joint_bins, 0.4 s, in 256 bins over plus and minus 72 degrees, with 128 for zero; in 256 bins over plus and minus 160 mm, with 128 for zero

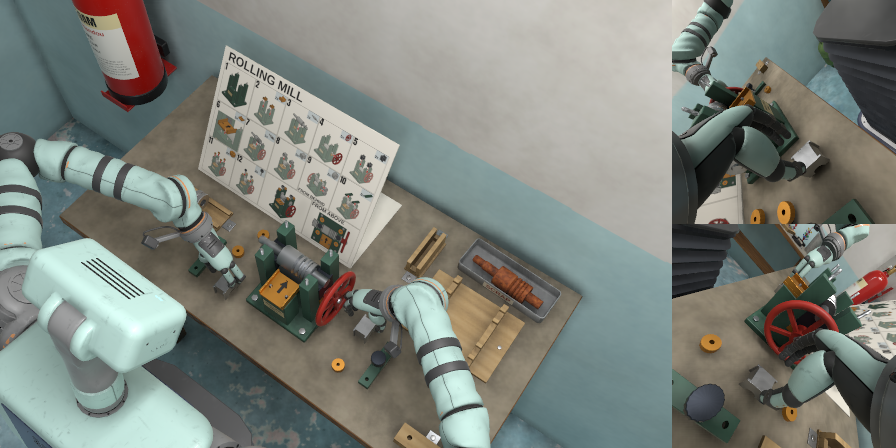R joints 68 68 -59 105 128 -69 -27, 471 -161 67, -1 0 -100, 1 100 0, 48, tips 13 9 105, 18 69 105, 4 69 106. L joints 72 73 -68 128 112 -55 -11, 381 118 66, 0 0 -100, 0 100 0, 36, tips 13 -15 105, 18 -63 105, 3 -64 105. Torso joints 199. Base. Camera 16 -444 1335, 40 31 -86, 60 -80 -1

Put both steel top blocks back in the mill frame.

124 125 127 126 124 131 125 151 128 128 128 128 128 128 128 128 128 123 126 126 127 121 131 128 115 128 128 128 128 128 128 128 128 128 128 128 128 128
